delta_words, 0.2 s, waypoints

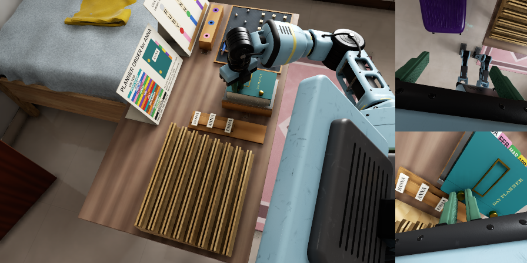R 55 923 615, 0 100 -1, 85 1 53, 15. L -34 648 -67, 0 100 0, 28 0 96, 110. Base. Camera 1036, -8 89 44, 100 9 0

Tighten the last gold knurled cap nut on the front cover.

R right 1 cw 28 tipright 1 close 3 L right 0 B500500500
